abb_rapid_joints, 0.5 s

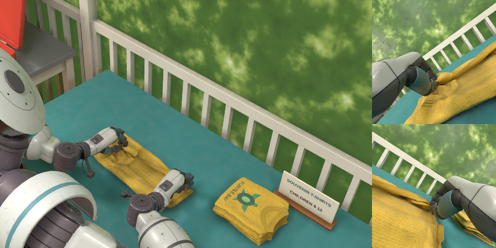R joints 62 49 -75 125 -34 -74 92, 667 -121 38, 67 0 -74, 74 -5 67, 0, tips 22 53 151, 31 70 154, 6 68 154. L joints 70 59 -85 128 -33 -70 96, 651 180 46, 66 1 -75, -75 5 -66, 0, tips 22 -53 150, 29 -71 154, 6 -67 152. Torso joints 445. Base. Camera -318 -859 1414, 60 45 -66, 65 -76 6
T_ROB_R: MoveAbsJ [61.9,48.6,-75.0,124.9,-33.7,-74.3,92.0], vmax, fine, tool0;
T_ROB_R: g_MoveTo 0.0;
T_ROB_R: Set_thumb [22.4,52.6,151.1];
T_ROB_R: Set_index [30.8,69.8,154.2];
T_ROB_R: Set_middle [6.0,67.8,153.6];
T_ROB_L: MoveAbsJ [70.1,59.2,-84.5,128.5,-32.5,-69.6,96.1], vmax, fine, tool0;
T_ROB_L: g_MoveTo 0.0;
T_ROB_L: Set_thumb [21.8,-53.1,150.4];
T_ROB_L: Set_index [29.4,-70.8,154.4];
T_ROB_L: Set_middle [6.0,-66.8,152.4];
Set_torso [444.7];
Set_base [0.0,0.0,0.0];

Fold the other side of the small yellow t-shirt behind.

T_ROB_R: MoveAbsJ [63.0,49.0,-74.2,125.9,-28.5,-74.0,90.0], vmax, fine, tool0;
T_ROB_R: g_MoveTo 10.5;
T_ROB_R: Set_thumb [21.6,40.8,153.4];
T_ROB_R: Set_index [29.6,74.1,154.7];
T_ROB_R: Set_middle [5.7,74.5,154.6];
T_ROB_L: MoveAbsJ [71.4,59.6,-83.9,129.5,-27.0,-69.2,94.0], vmax, fine, tool0;
T_ROB_L: g_MoveTo 11.8;
T_ROB_L: Set_thumb [21.3,-40.3,153.5];
T_ROB_L: Set_index [29.7,-74.7,154.8];
T_ROB_L: Set_middle [5.8,-75.3,154.7];
